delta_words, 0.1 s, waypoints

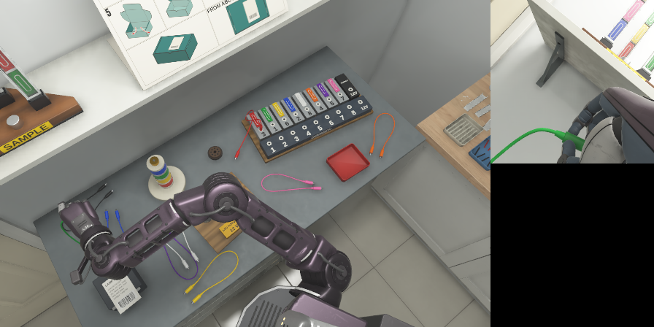R -426 814 255, -48 75 46, -49 -66 57, 1, tips 15 28 90, 15 47 92, 6 38 52, -8 36 46, -18 35 43. Base. Camera 1261, -2 91 42, 100 2 0

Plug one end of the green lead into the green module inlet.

R left 1 up 1 away 1 close 1t502512494i503488493m500500500r499501500l500500500 B500500500
